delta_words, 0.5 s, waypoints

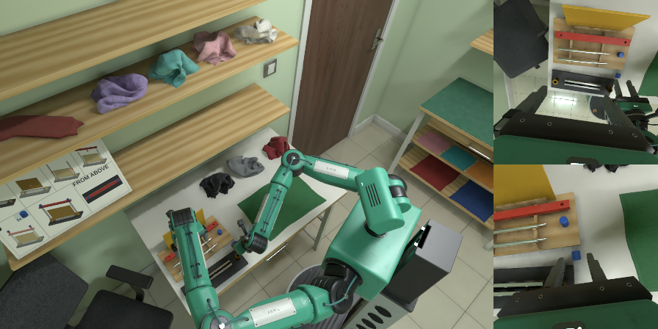R -52 1345 644, -38 83 41, 73 0 68, 44. L -221 1150 532, 0 100 -1, 80 1 59, 110. Base. Camera 1405, -1 77 63, 100 1 0

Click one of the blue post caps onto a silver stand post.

R left 7 down 41 away 8 close 6 B500500500
